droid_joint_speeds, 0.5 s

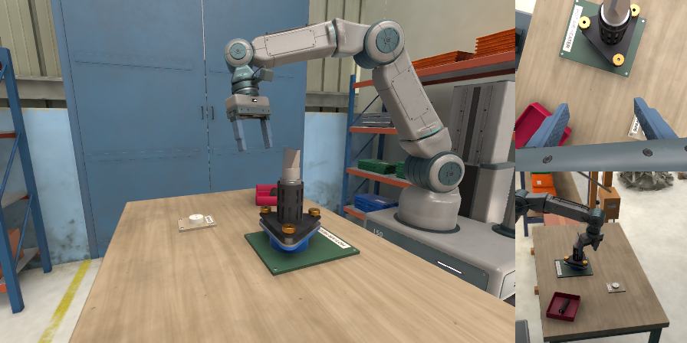R joints 18 26 -4 75 13 89 47, 556 -139 213, -9 25 -96, 94 34 0, 80. Torso joints 405. Camera 797 420 270, -39 -90 -20, -91 40 0

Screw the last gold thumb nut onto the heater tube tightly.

done
